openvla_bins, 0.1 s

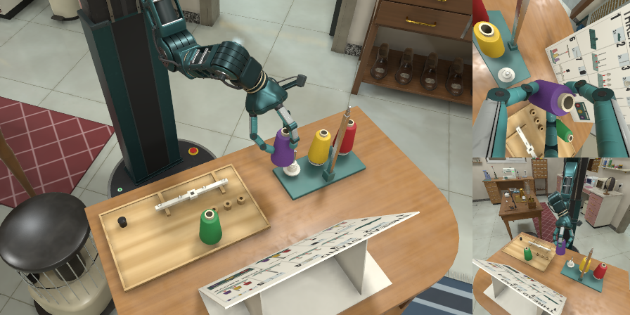R 113 -37 983, 40 86 32, -44 49 -75, 49, tips 0 -32 152, 29 17 152, -28 16 152. Camera 950, 1 -63 -77

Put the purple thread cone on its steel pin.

137 119 137 129 127 125 59 128 128 128 128 128 128 128 128 128
